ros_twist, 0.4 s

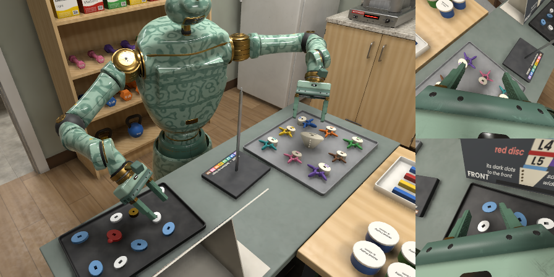R 659 -296 837, 46 50 -73, 74 -67 1, 63. L 568 286 936, 51 -44 -74, -66 -75 -1, 83. Base. Camera 1271 -403 1503, -75 32 -58, 40 92 -1

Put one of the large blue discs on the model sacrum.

right_twist: {linear: {x: 0.000, y: 0.000, z: 0.000}, angular: {x: 0.00, y: 0.00, z: 0.00}}
right_gripper: {position: 0.063}
left_twist: {linear: {x: -0.010, y: 0.034, z: -0.016}, angular: {x: 0.00, y: 0.00, z: -0.05}}
left_gripper: {position: 0.107}
cmd_vel: {linear: {x: 0.000, y: 0.000}, angular: {z: 0.000}}
